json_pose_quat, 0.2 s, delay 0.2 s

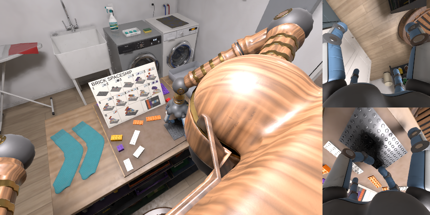R 373 -545 918, 0 0 -100, 38 92 0, 25, tips 0 -22 163, 116 0 177, 0 23 163, -116 0 177. L 554 476 1067, 0 0 -100, 0 -100 0, 195, tips 0 110 179, 110 0 179, 0 -110 179, -110 0 179. Base. Head -50 48. Camera 87 -63 1668, 43 -50 -75, -76 -65 0
{"right": {"position": [0.373, -0.545, 0.918], "rotation": [0.002, 0.195, 0.981, -0.002], "gripper": 0.025, "thumb": [0.000, -0.022, 0.163], "index": [0.116, 0.000, 0.177], "middle": [0.000, 0.023, 0.163], "ring": [-0.116, 0.000, 0.177]}, "left": {"position": [0.554, 0.476, 1.067], "rotation": [0.001, -1.000, 0.000, 0.001], "gripper": 0.195, "thumb": [0.000, 0.110, 0.179], "index": [0.110, 0.000, 0.179], "middle": [0.000, -0.110, 0.179], "ring": [-0.110, 0.000, 0.179]}, "base": [0.000, 0.000, 0.000], "head": [-0.866, 0.844]}

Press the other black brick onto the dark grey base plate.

{"right": {"position": [0.358, -0.518, 0.905], "rotation": [-0.001, 0.183, 0.983, 0.000], "gripper": 0.010, "thumb": [0.000, -0.008, 0.153], "middle": [0.001, 0.002, 0.148], "ring": [-0.116, 0.000, 0.176]}, "left": {"rotation": [0.000, -1.000, 0.000, 0.000]}}
